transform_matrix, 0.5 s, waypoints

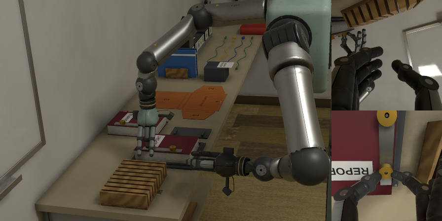R 577 -25 73, -1 6 -100, -9 99 6, 13, tips 0 -17 143, 23 89 140, 0 14 145, -23 82 143. L 357 200 138, 98 -18 -7, 19 91 37, 15, tips 0 18 144, 23 -15 146, 0 -15 146, -23 -15 146. Base. Camera -31 1720 956, 27 -89 -38, -96 -27 -6
right matrix: -0.996 -0.091 -0.006 0.577 -0.092 0.994 0.063 -0.025 0.000 0.063 -0.998 0.073; gripper: 0.013; thumb: 0.000 -0.017 0.143; index: 0.023 0.089 0.140; middle: 0.000 0.014 0.145; ring: -0.023 0.082 0.143
left matrix: 0.005 0.195 0.981 0.357 0.373 0.910 -0.182 0.200 -0.928 0.367 -0.068 0.138; gripper: 0.015; thumb: 0.000 0.018 0.144; index: 0.023 -0.015 0.146; middle: 0.000 -0.015 0.146; ring: -0.023 -0.015 0.146
base: 0.000 0.000 0.000

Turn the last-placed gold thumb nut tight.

right matrix: -0.928 0.373 0.020 0.573 0.374 0.926 0.058 -0.026 0.003 0.061 -0.998 0.075; gripper: 0.000; thumb: 0.000 0.010 0.129; index: 0.023 0.082 0.143; middle: 0.000 -0.026 0.118; ring: -0.023 0.078 0.145
left matrix: 0.004 0.195 0.981 0.357 0.373 0.910 -0.182 0.200 -0.928 0.367 -0.069 0.138; index: 0.023 -0.016 0.146; ring: -0.023 -0.016 0.146
